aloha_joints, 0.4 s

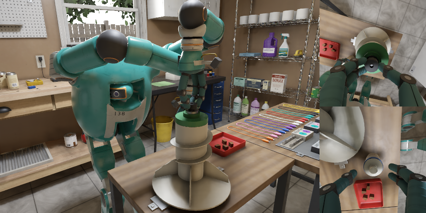R joints 132 19 -95 87 -72 71 92, 407 135 125, -1 0 -100, -100 0 1, 71, tips 0 -45 146, 12 44 146, -12 44 146. L joints 130 38 -78 70 -74 98 -12, 552 8 289, -1 1 -100, 27 -96 -1, 23, tips 0 20 145, 12 -21 147, -12 -20 146. Torso joints 388. Base. Camera 993 -393 459, -80 53 -29, 56 83 -3
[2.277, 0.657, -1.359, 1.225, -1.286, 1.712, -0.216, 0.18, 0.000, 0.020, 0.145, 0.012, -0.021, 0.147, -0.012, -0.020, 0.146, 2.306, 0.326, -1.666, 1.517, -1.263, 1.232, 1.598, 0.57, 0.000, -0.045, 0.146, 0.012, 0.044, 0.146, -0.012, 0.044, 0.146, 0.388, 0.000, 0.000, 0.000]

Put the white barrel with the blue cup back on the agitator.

[2.237, 0.656, -1.286, 1.235, -1.338, 1.749, -1.162, 0.07, 0.000, 0.010, 0.141, 0.012, -0.012, 0.144, -0.012, -0.012, 0.144, 2.306, 0.326, -1.666, 1.516, -1.263, 1.232, 1.597, 0.57, 0.000, -0.045, 0.146, 0.012, 0.044, 0.146, -0.012, 0.044, 0.146, 0.388, 0.000, 0.000, 0.000]
